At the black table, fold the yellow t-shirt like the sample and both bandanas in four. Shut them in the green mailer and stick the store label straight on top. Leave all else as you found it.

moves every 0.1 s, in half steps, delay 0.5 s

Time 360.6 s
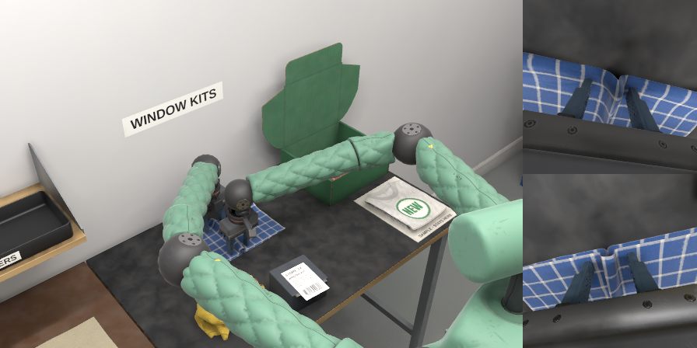C536 R478805568494600507424500436050e603722585 L458805592505600494576500565050e458721471

hold
hold
hold
R501504498500500500494 L501504498500500500494
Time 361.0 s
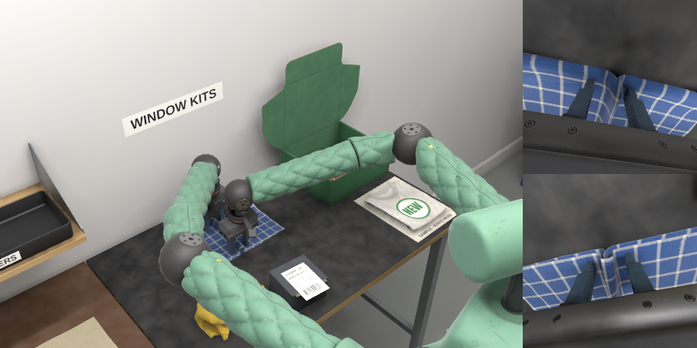C536 R478805568495600506424500436043e603722585 L458805592505600493576500565043e458721471

hold
hold
hold
R503506499500500500493 L501502498500500500493
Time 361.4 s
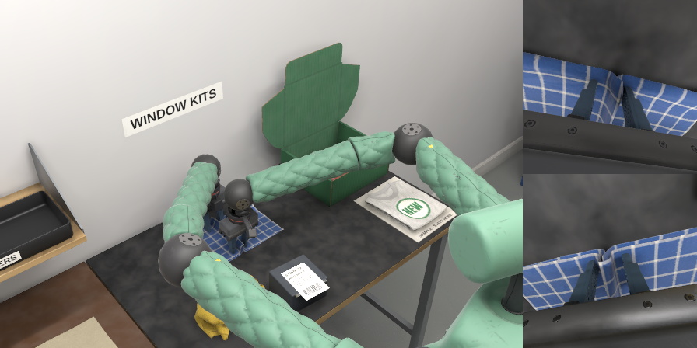C536 R478805568495600506424500436036e603722585 L458805592505600494576500565036e458721471

hold
R503504499 L503504497
hold
R501504498502500501493 L501504496500500500493
hold
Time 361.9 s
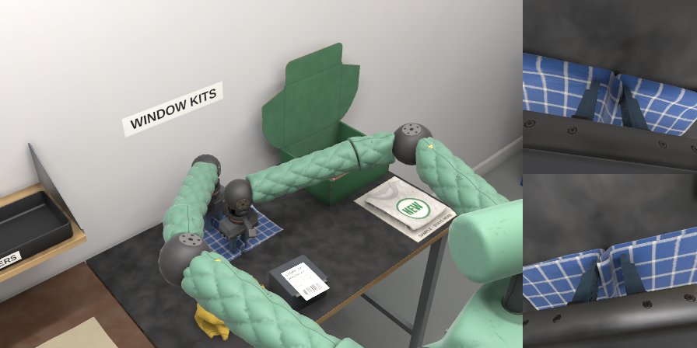C536 R478805568495600506424500436024e603722585 L458805592505600494576500565024e458721471

L501502498
hold
R503504499500500500494 L501504496498500499493
hold
hold
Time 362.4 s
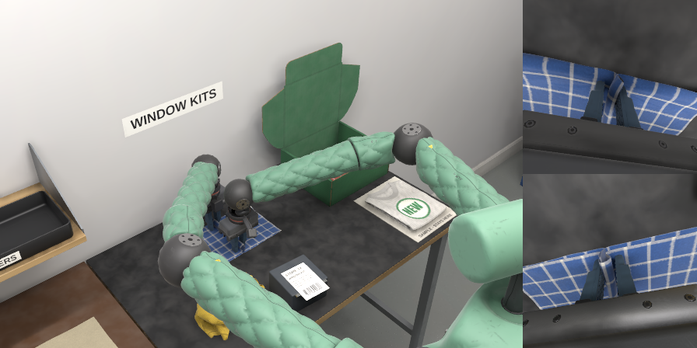C536 R478805568495600507424500435017e603722585 L458805592505600494576500565017e458721471

hold
R501506498500500500495 L501504496500500500495
R501504498500500500494 L501502496500500500495
hold
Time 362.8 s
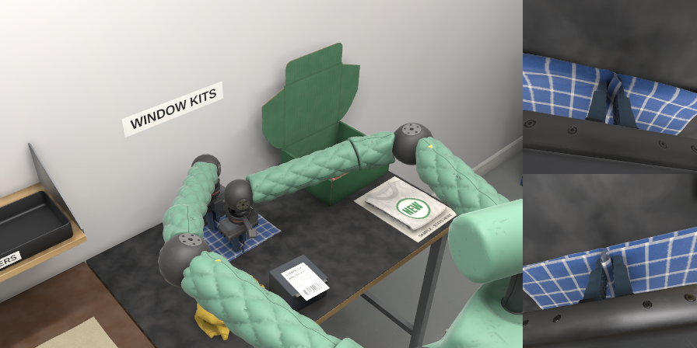C536 R478805568494600507424500435011e603722585 L458805592506600493576500565010e458721471

L501504498
hold
hold
R501506498500500500490
hold
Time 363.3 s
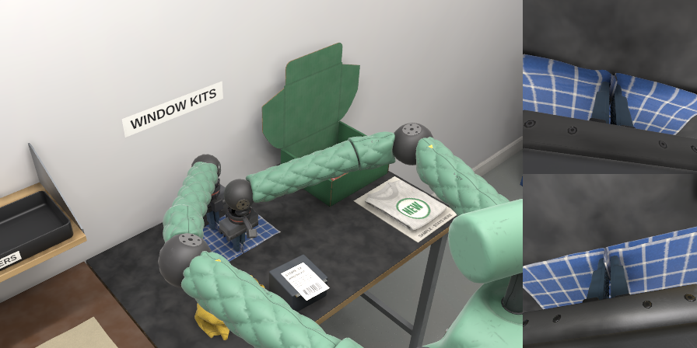C536 R478805568494600507424500436005e603722585 L458805592505600494576500565004e458721471

R501504498
hold
hold
hold
hold
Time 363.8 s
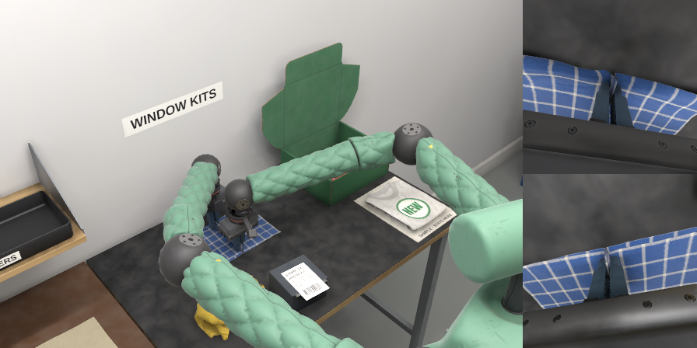C536 R478805568495600507424500436004e603722585 L458805592506600493576500565004e458721471

L501502496
hold
L501504498
hold
hold
hold
L501502496
hold
L501504498
hold
hold
hold
R501506498
hold
R501504498
hold
hold
L501502496
hold
hold
L501504498
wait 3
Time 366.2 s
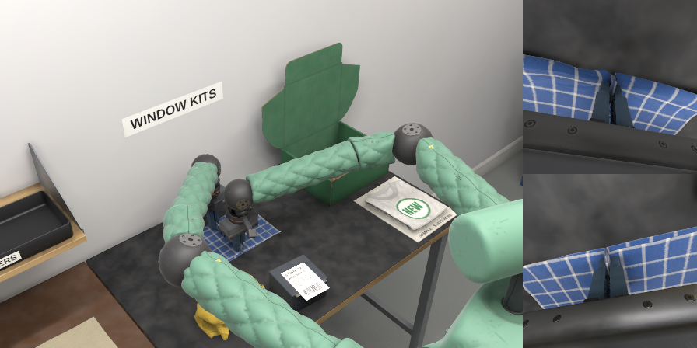C536 R478805568495600507424500436004e603722585 L458805592506600494576500565004e458721471

L501502496
hold
L501504498
hold
hold
hold
hold
R501506498
L501502496
R501504498
L501504498
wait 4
R501498498 L501496496
R501490498 L501490498
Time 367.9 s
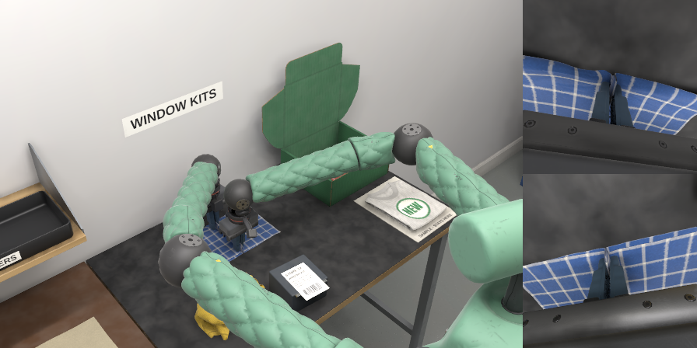C536 R478805568495600507424500436004e603722585 L458805592506600493576500565004e458721471

R501478496 L501476498500502500500
R503464497 L501462498
R504454495 L501450496
R504450495 L503450497
R501446496e491484495 L503446499e517490518
R501440498e491478495 L503440499e517486518
R503430499 L503428499e516482516
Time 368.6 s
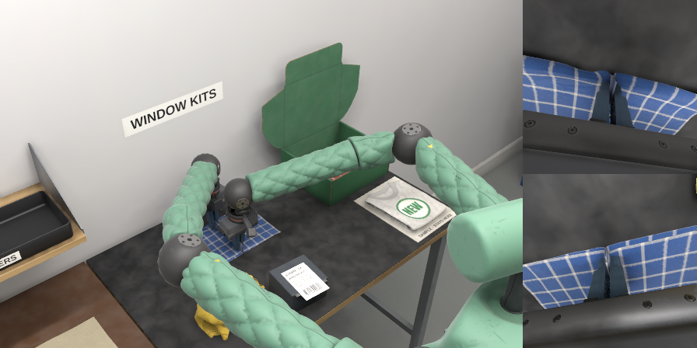C536 R478802568495600506424500436004e604720585 L458802592506600493577500564004e458720470

R505426497 L503426497e516484516
R503422499 L503420499e518480516
R503424499 L503422499e519482519
R503426499 L503426499e519486519
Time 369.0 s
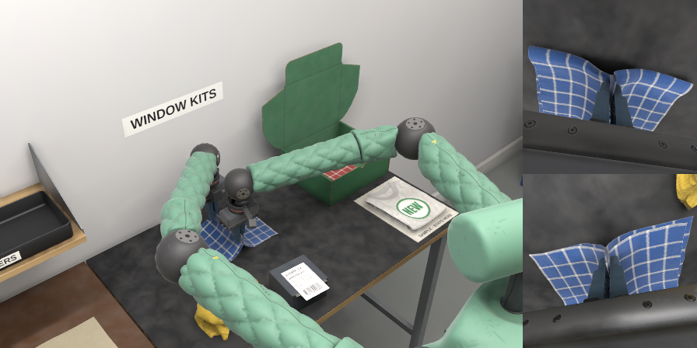C536 R478790568494600507424500436004e605714585 L458790592505600493577500564004e458714469

R504428499 L504432499e520488521
R506436500500496500500 L504438499500496500500e520490521
R508446501500492500500 L506444500500492500500e520494521
R515452505500484500500 L509450499500484500500e518496521
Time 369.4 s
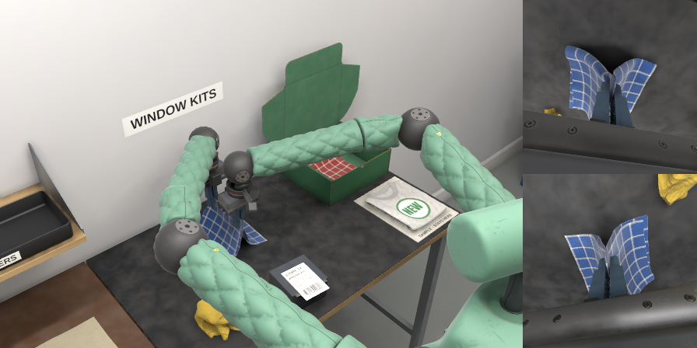C536 R478777568494600507424500436004e606707584 L458777592506600493577500564004e458706468

R521452513500476500500 L513450500500476500500e518494521
R531454521500474500500 L518454502500472500500e520496523
R539458523500474500500 L522458503500472500500e521498526
R547460530500472500500 L526460504500472500500e522496522
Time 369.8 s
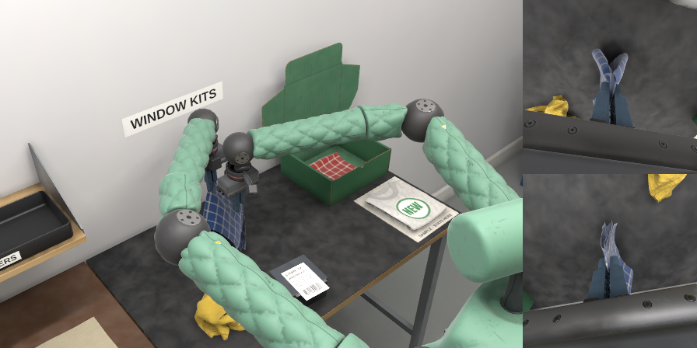C536 R479764568494600507425500434004e608701584 L459764592506600494576500566004e460700468

R550462533500472500500 L528462503500474500500
R553464537500472500500 L530466504500474500500
R551468536501472498500 L532468504500472500500
R549472535501472498500 L532472504500472500500
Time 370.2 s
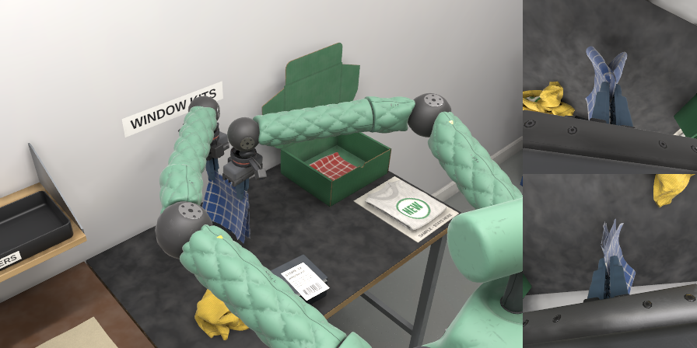C536 R485754572493600506438500421004e615698585 L462753593507600495561500579004e461695468

R546476532500472500500e535508509 L531476502500472500500
R545480530500474500500 L532480500500472500500
R543480529500472500500 L532480500500472500500e520496521
R541482528501472498500 L534480501500474500500
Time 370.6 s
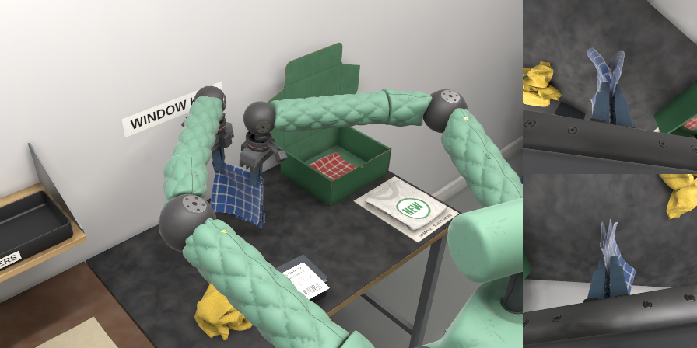C536 R494748579492600504453500412004e626698588 L467747594508600496547500588004e463691468

R542482531501472498500 L535480501500474500500
R542484531500474500500 L538484500501472498500
R542484531500472500500e530512506 L540486499501472498500
R543486529500472500500e528510505 L542486499500472500500
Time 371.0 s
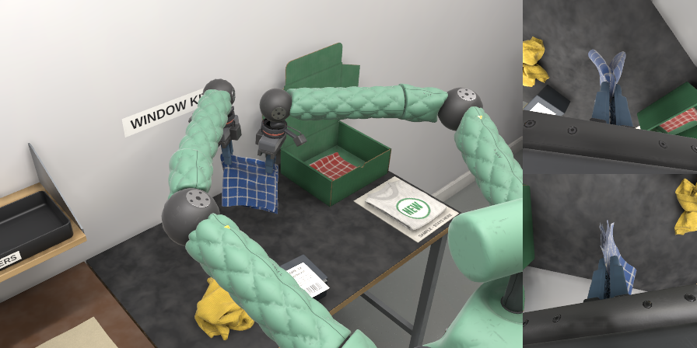C536 R504743586491600503471500404004e636698590 L474743595508600497529500596004e465688469

R543486529501472498500 L542486499500472500500
R542488531501474498500 L542486499500474500500e521496520
R539490530500474500500 L542490499500474500500e523496520
R537492529500472500500 L542492499500474500500
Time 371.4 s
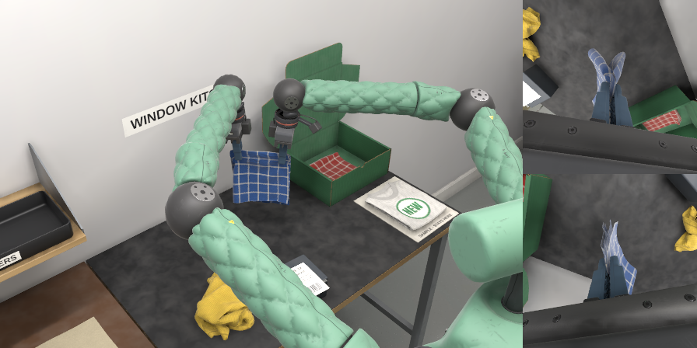C536 R513740593491600501490500400004e645699591 L482740596509600499509500600004e467684469

R537492529500472500500 L542492499500472500500
R537492529500472500500 L542492499500472500500
R535492526500472500500e514512503 L544494500500472500500
R534494526501474498500e512510502 L544494500500474500500
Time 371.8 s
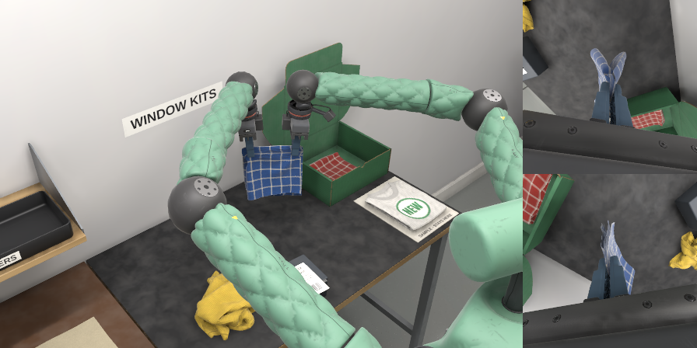C536 R522738600492600499510500400004e653700592 L491738596509600501490500600004e469680469

R535494528501472498500e512510502 L546494501500472500500
R533494528500472500500 L546494502501472498500
R533494528500472500500 L546494502501472498500e527500526
R531496527500474500500 L544496500500474500500e530496525
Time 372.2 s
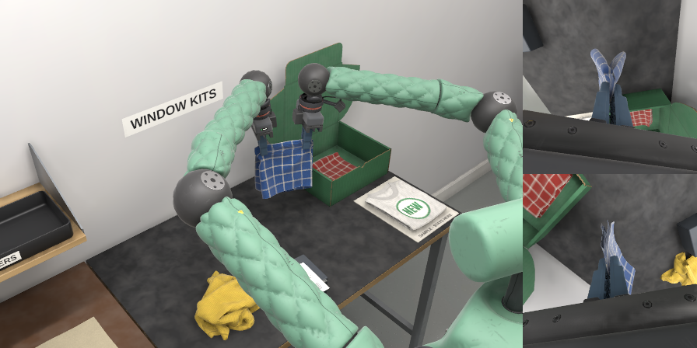C536 R530737606491600497530500405004e659702592 L499737597508600502470500596004e472677470

R529496527500474500500 L546496501500474500500
R523496520502478501500 L540496501500478500500
R516496514503484499500 L528494499500484500500
R509496505501490498500 L514496496500492500500
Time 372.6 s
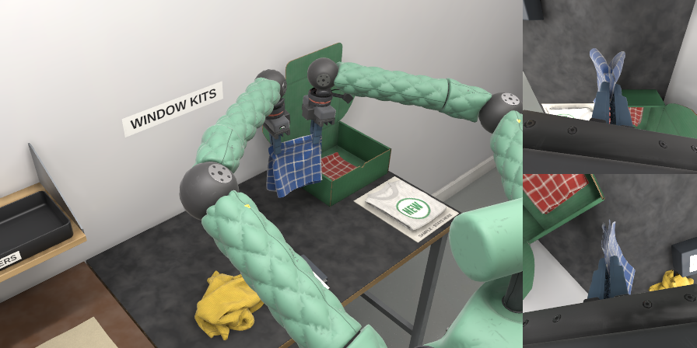C536 R538737613492600495550500413004e664704592 L510737598508600504450501587004e475674472

hold
R499496497500500500500
hold
hold
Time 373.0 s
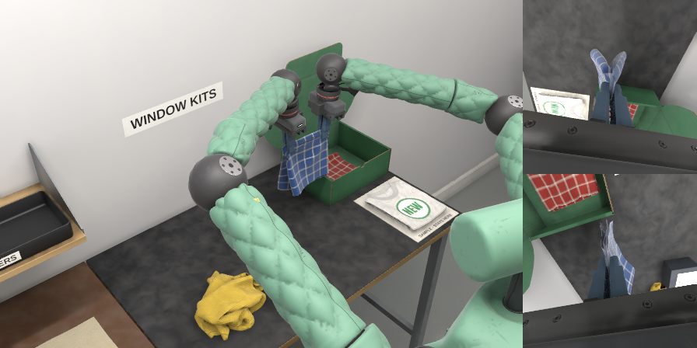C536 R542737618493600495562500422004e667705592 L518737599507600505438501578004e479671473

hold
hold
hold
hold
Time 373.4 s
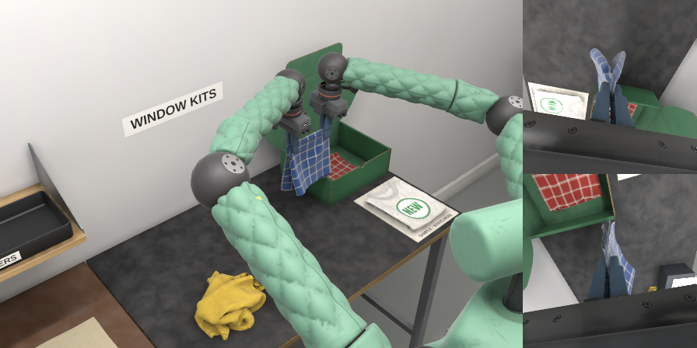C536 R543737619494600495564500423004e667705592 L519737599507600505436501577004e479670473

hold
hold
hold
hold
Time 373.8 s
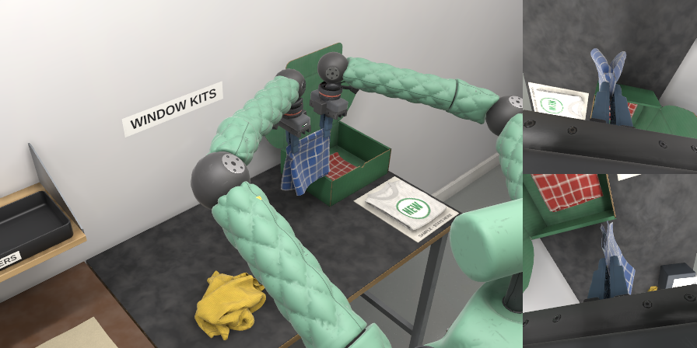C536 R543737619494600495564500423004e668705592 L519736599507600505436501577004e479670473

hold
hold
hold
hold
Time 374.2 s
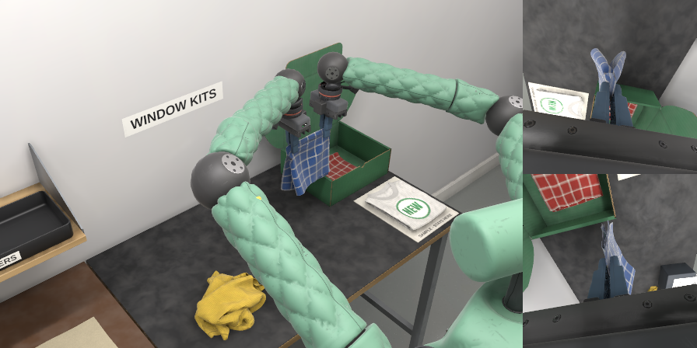C536 R543737619494600495564500423004e668705592 L519737599507600505436501577004e479670473

R496496501 L495496503
R491496508 L491496508
R485496514 L485496514
R481494519 L481496519502498501500
R479494520e460498501 L479494520e519524532
R479494520 L479494518e521522532
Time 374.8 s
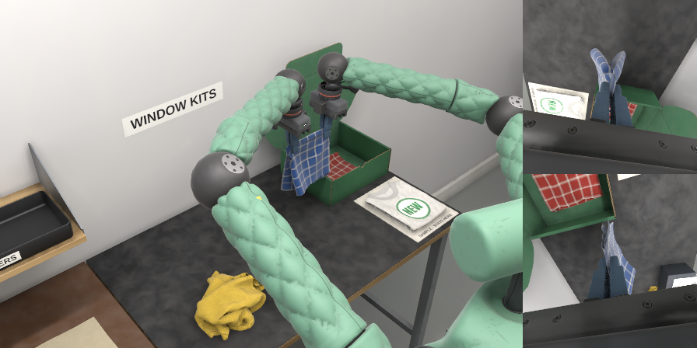C536 R543737619494600495564500423004e667705592 L519736599507600505436501577004e479671473

R482494515 L485494514
R488494511 L489496509
R492496504 L494498504
hold
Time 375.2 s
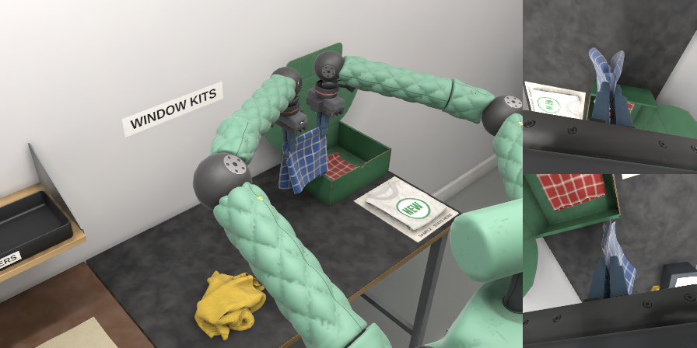C536 R540736623494600494564500423004e663705593 L516737603507600505436500577004e481673476

L499496496
R501496496
hold
hold
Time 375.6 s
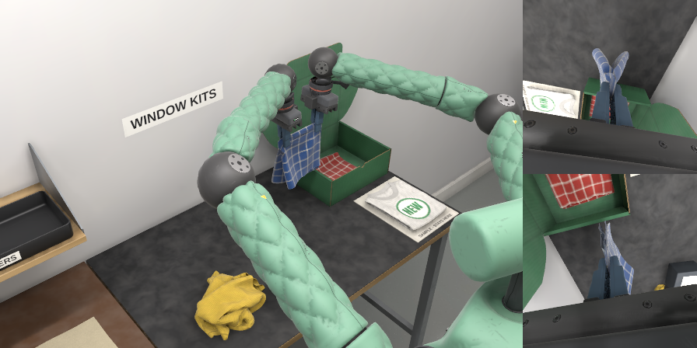C536 R537736627494600494564500423004e659704593 L513736606507600505436500577004e482674478

hold
hold
hold
hold
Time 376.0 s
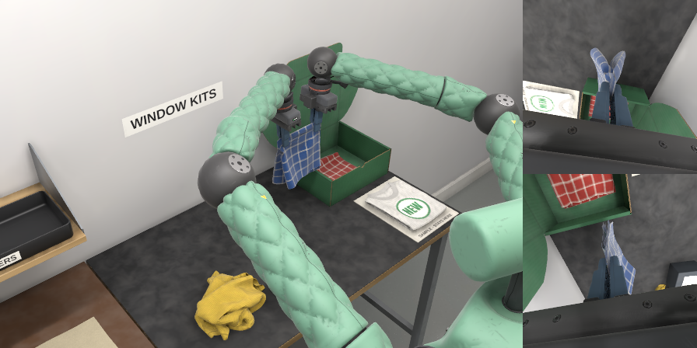C536 R537736626494600495564500423004e659704593 L512736606507600506436500577004e482674478

B500497500
B500490500
B500481500
B500472500
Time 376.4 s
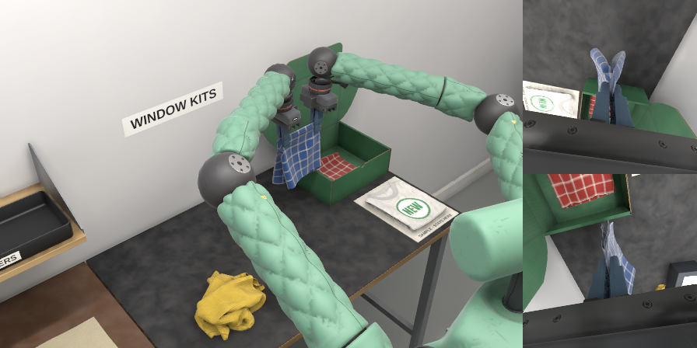C536 R536736627494600495564500423004e659704593 L512736606507600506436500577004e482674478

B501464500
B501458500
B500453500
B500450500
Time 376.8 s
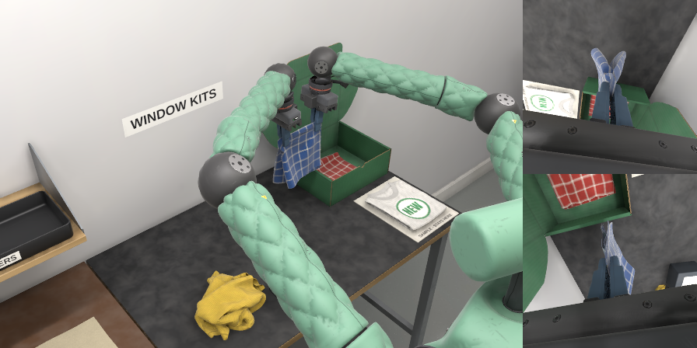C536 R538736628494600495564500423004e663704595 L514736607507600506436500577004e486674480

B501448500
B501449500
L499498497 B500451500
B500457499
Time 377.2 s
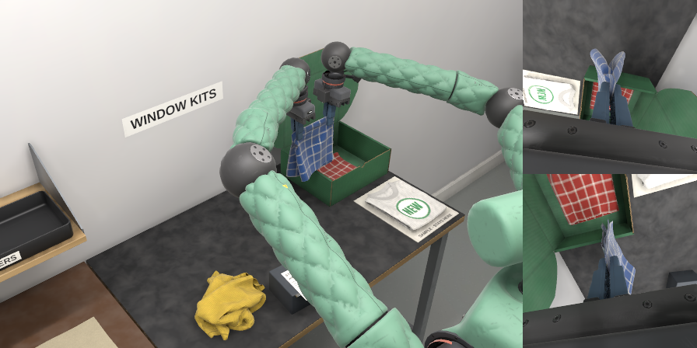C536 R551736639493600494564500423004e675704606 L527736618506600505436500577004e498674491

B501464499
B501471499
B500480500
B500490500
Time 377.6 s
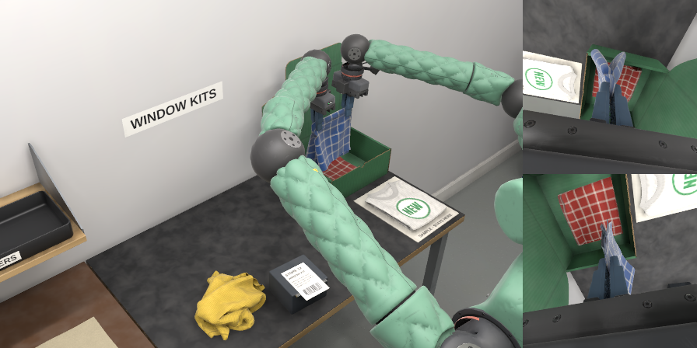C536 R566736652494600495564500423004e691704619 L542736631507600506436500577004e514674504

hold
hold
hold
hold
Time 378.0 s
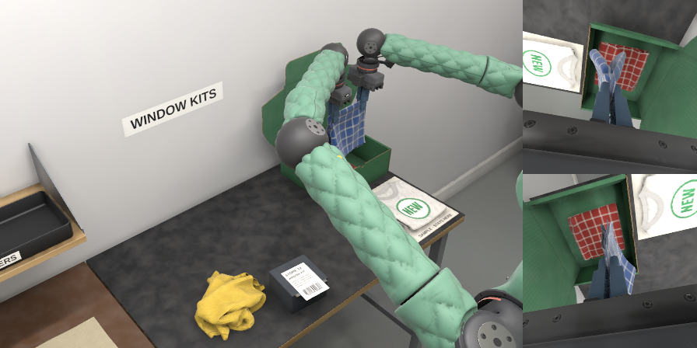C536 R577736661494600495564500423004e700704627 L553736641507600506436500577004e523674512

hold
hold
hold
hold
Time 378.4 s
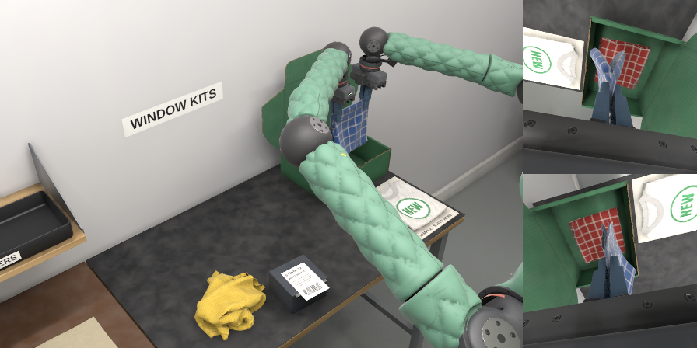C536 R578736661494600495564500423004e701704628 L554736641507600506436500577004e524674513

R499496496 L499496496
hold
hold
R501508498 L501508496
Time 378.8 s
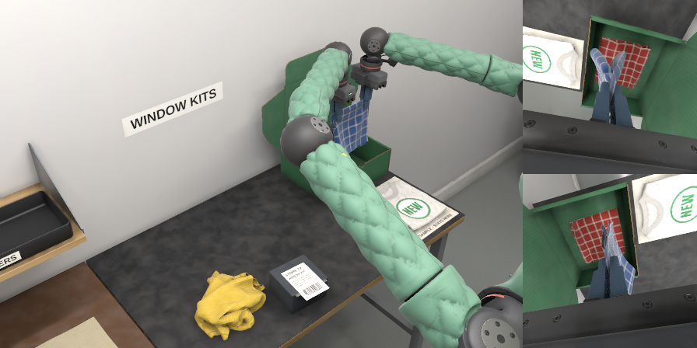C536 R579736662493600494564500423004e701704628 L554736642507600505436500577004e524674513

R501520496 L501520496
R501534496 L501536496
R503540497500498500500 L501542496
R504544495498498499500 L504544493499500497500e503536522
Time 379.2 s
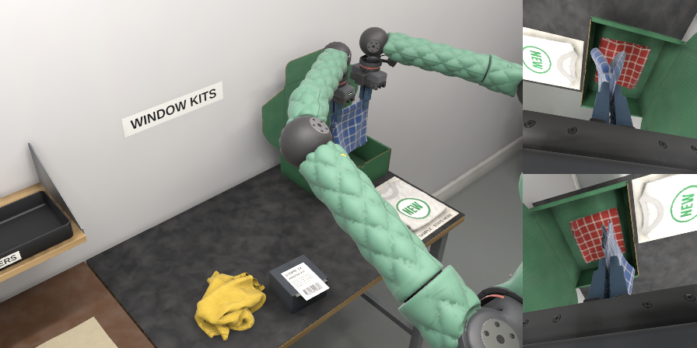C536 R578736662494600495564500423004e701704628 L554736641507600506436500577004e524674513

R507542492 L506542489
R511538485495500496500 L511538485497500497500
R516536478494500494500e495520503 L516538478494500494500
R519536475492498493500e495518503 L519534475492500493500
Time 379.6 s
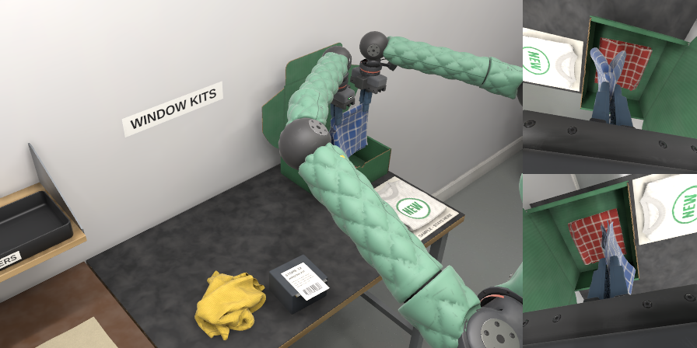C536 R579743662494600494564500423004e702707628 L555743641507600505436500577004e522677514

R519532475494498494500 L520534473492502493500
R520530473494498494500 L519530475494502494500
R519530475494500494500 L517530474496500494500e499530515
R518528478493500496500 L516526478495500496500
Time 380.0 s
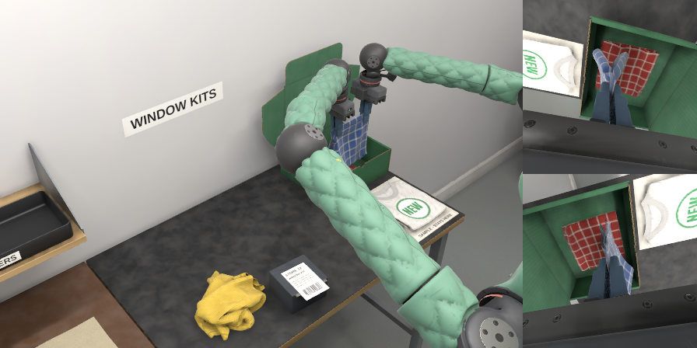C536 R580751660495600492564497424004e704711629 L556751640509600504436503577004e521681514

R515526482495498496500 L515524482495500496500
R508522490497498497500 L508524490
R499522497499500497500 L499524496
R492518504 L492520504
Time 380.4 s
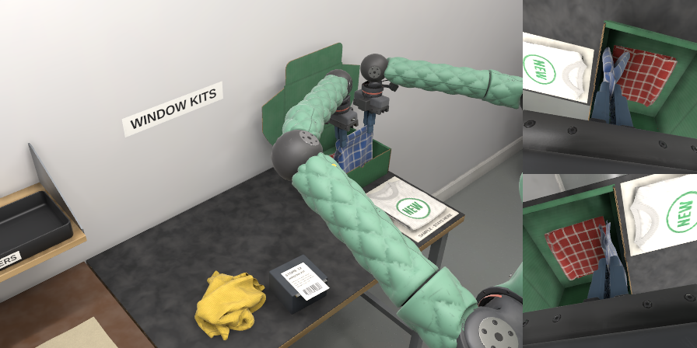C536 R584759655500599487565490425004e707714629 L560759635513599498437510577004e518684514

R491516508503500503500 L489516507503500503500
R487514515507500504500e480508502 L485514514505500504500
R483512520507500504500e474508502 L481512519507500504500
R475508525507500504500e465508503 L475510525507500504500e520524528
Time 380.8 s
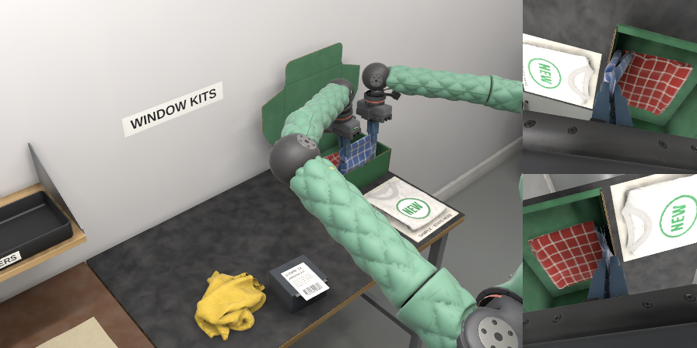C536 R586765653502599484565486425004e707717629 L562765632515599495437513576004e517687514

R472508529504500506500e463516503 L472508529504498506500
R475504525505502504500e461508502 L475504525505498504500
R481500519e466510501 L481502519503500503500
R489494509504500501500e477510501 L489498509
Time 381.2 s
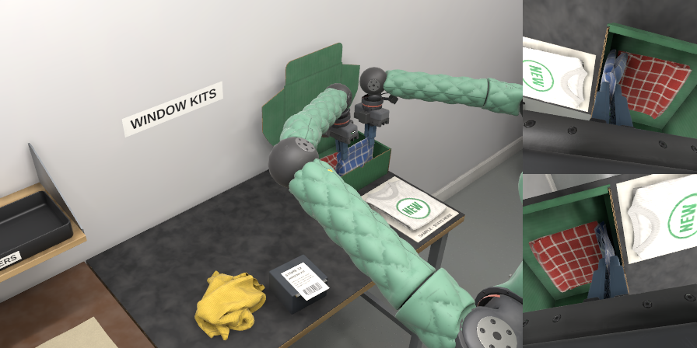C536 R584769655500599487565489425004e706718629 L560769635514599498437511577004e518690516

Re483510501
R501496498 L499496496
L499496496502500501500
hold
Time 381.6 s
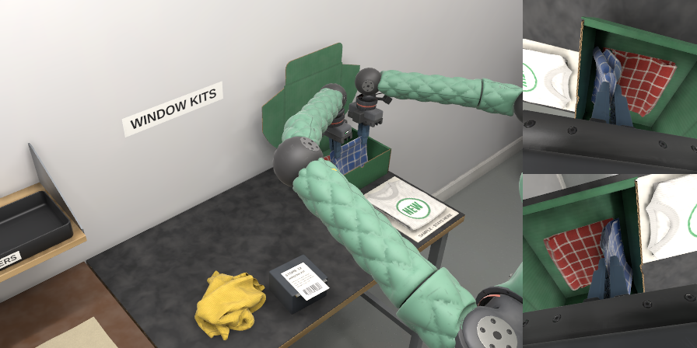C536 R579771662498599490564494424004e701718630 L554771642511599501436506577004e520691518

hold
hold
hold
L501496496
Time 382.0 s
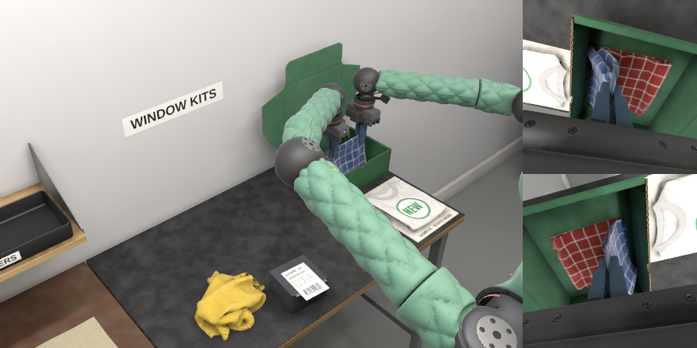C536 R578771663497600491565495424004e701718630 L554771642510599501436506577004e520691518

hold
R501496498 L501496498
L501496498
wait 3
R495500503 L495502503
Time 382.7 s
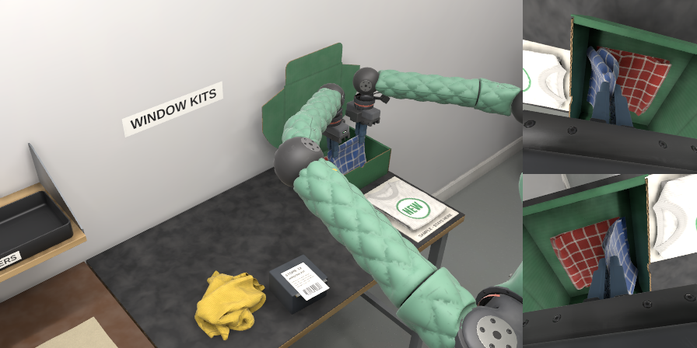C536 R578771663497600491565495424004e701718630 L554771642510599502436505577004e520691518

R491506508501500503500 L489508507502498501500
R484516516 L484516516501498503500
R480522521503500503500 L479520520503498503500
R478524522503500503500 L480524523503500503500
R480524521503500503500 L478526522505500504500
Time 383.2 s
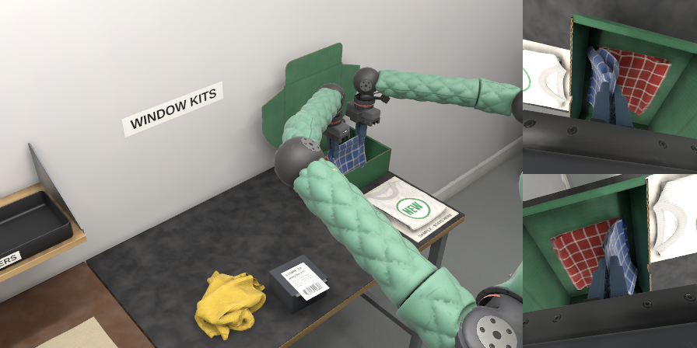C536 R578771663497600491565495424004e701719630 L554771643510599502436505577004e521691519

R481524519503500503500 L481526519
R481526519505500504500e462514500 L479524518503498503500
R481528519e460516499 L481526519503498503500e527546532
R481526519503500503500 L481528519e530544531
